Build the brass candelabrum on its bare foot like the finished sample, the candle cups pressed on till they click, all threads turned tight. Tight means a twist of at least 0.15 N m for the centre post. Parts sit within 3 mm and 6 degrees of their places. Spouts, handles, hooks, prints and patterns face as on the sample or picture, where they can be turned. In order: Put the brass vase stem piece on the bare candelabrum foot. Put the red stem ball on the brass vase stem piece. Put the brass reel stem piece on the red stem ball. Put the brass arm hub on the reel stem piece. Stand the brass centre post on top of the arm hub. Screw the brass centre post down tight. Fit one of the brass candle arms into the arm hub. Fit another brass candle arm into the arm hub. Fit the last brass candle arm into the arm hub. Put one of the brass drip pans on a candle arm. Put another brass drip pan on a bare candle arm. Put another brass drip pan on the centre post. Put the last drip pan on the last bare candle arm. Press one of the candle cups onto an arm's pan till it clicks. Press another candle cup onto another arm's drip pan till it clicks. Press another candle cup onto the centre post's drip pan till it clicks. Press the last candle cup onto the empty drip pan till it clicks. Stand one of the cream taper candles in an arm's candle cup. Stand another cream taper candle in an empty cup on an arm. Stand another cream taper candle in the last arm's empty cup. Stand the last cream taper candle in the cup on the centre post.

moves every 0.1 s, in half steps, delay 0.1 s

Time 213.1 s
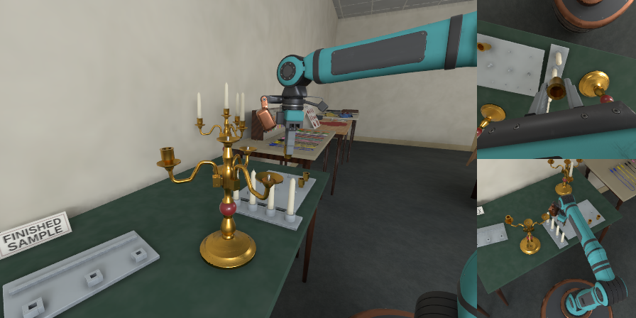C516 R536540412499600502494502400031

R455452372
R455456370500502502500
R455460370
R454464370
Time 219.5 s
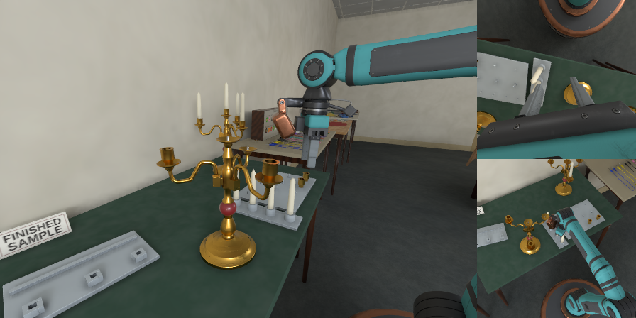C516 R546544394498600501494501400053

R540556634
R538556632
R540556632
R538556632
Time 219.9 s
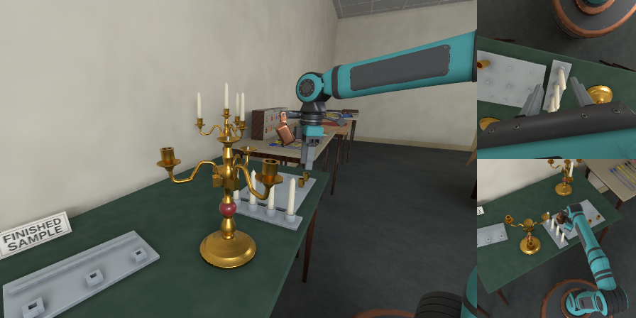C516 R552553416499600501494500400053

R540556634
R538556634
R538556634
R538556632500500498500
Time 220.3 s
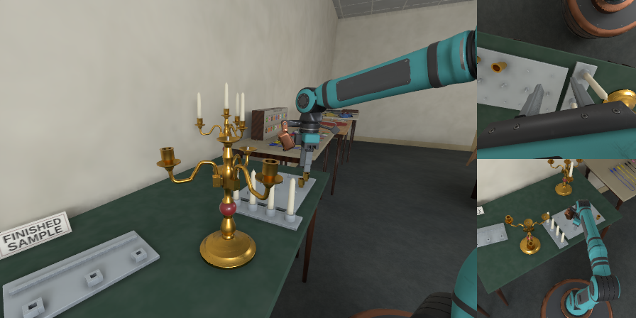C516 R558562437499600501494501400053

R540554632
R540556632
R538556632
R536554630
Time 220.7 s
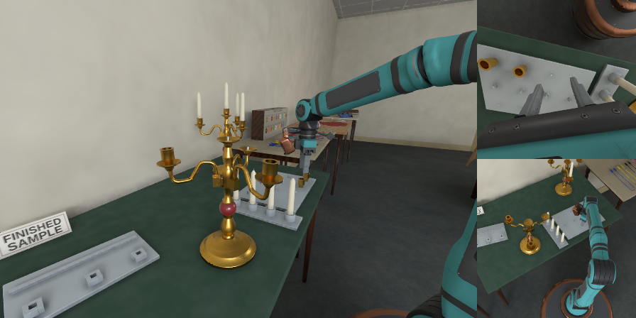C516 R565571458500600500494500400053

R533548612
R525536591
R517522555
R508510528
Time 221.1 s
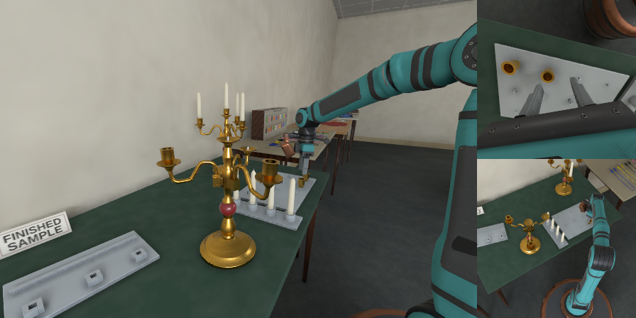C516 R569579476500600500494500400053

hold
R500498500500500500500
hold
hold
hold
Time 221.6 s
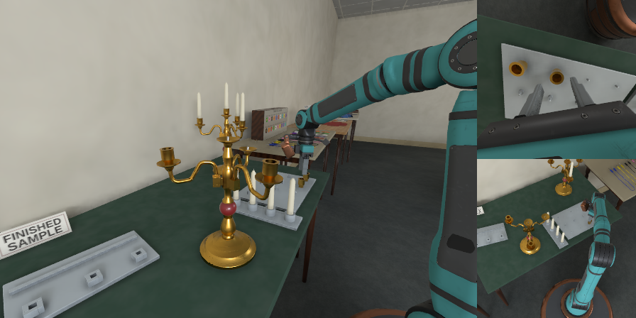C516 R571581481500600500494500400053

hold
hold
R498498498
hold
hold
R500496498
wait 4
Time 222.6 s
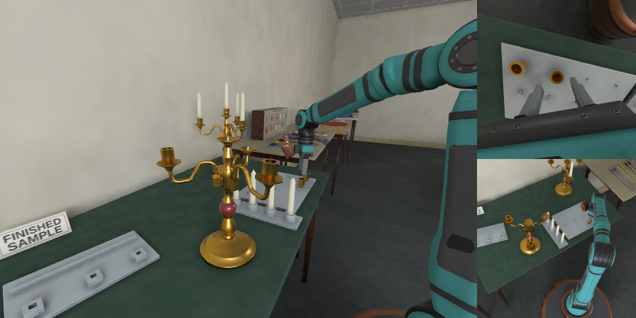C516 R571581481500600500494500400053

hold
R500520496
R500542496
R500560496
R500564498
R500554498
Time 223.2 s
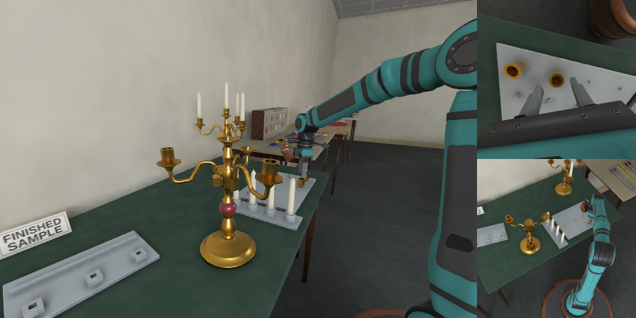C516 R571586481500600500494500400053

R500544498
R500526498
hold
hold
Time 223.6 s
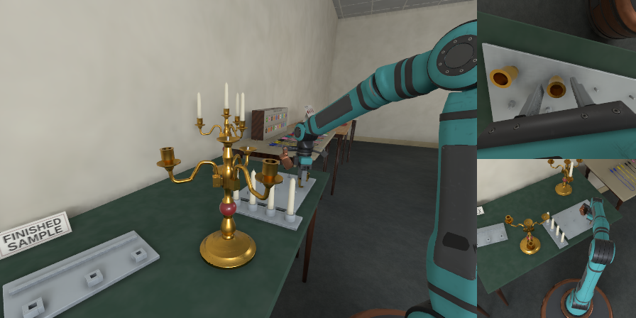C516 R571595481500600500494500400053

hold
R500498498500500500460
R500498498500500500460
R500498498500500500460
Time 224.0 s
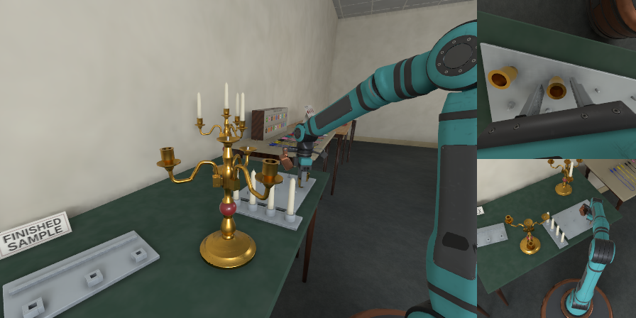C516 R571595481500600500494500400041

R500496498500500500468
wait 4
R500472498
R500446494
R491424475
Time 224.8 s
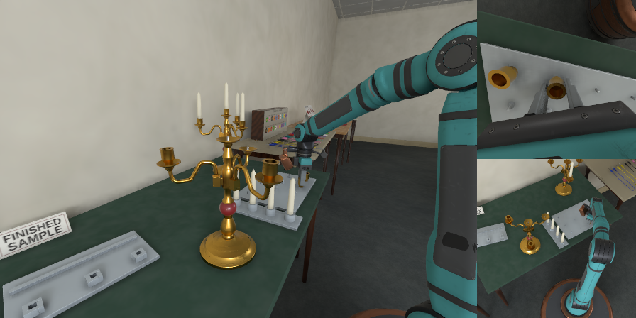C516 R571595481500600500494500400032

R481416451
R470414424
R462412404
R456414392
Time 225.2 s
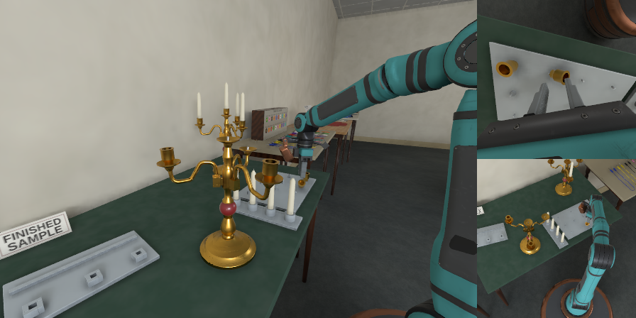C516 R568582475500600500494500400033

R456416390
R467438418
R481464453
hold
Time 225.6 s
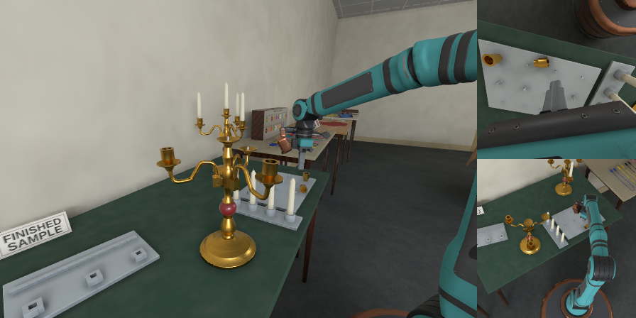C516 R561569458500600500494500400000

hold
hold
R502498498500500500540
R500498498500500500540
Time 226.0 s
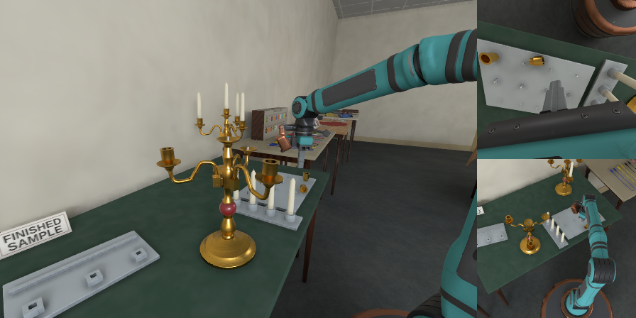C516 R560568456500600500494500400000

R500498498500500500540
R500498498500500500540
R502498498500500500540
R502498498500500500539
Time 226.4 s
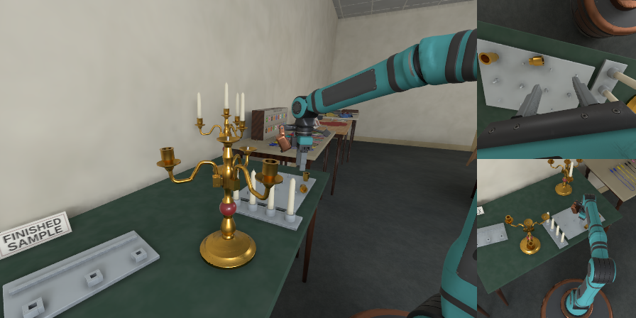C516 R560568456500600500494500400071

hold
hold
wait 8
R502504500502518508500
R504512500503536516500
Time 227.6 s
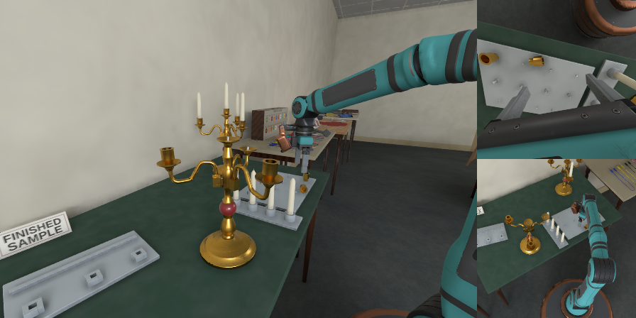C516 R561568456500600500494500400110

R508520499506558526500
R508526501510572533460
R510528500516580535460
R511530503520582535460
